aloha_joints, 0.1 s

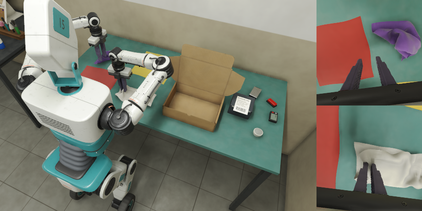R joints 105 13 -104 99 -78 80 -101, 406 -16 38, 0 -4 -100, 7 -100 4, 10. L joints 107 34 -100 78 104 -92 -46, 541 209 113, 0 0 -100, 100 1 0, 39. Torso joints 258. Base. Camera -360 -579 1018, 58 25 -77, 40 -91 1
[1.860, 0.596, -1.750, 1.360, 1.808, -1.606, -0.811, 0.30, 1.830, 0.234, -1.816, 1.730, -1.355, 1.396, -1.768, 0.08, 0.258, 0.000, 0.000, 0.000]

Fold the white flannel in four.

[1.860, 0.596, -1.750, 1.360, 1.808, -1.606, -0.811, 0.30, 1.849, 0.269, -1.798, 1.752, -1.339, 1.408, -1.769, 0.04, 0.258, 0.000, 0.000, 0.000]
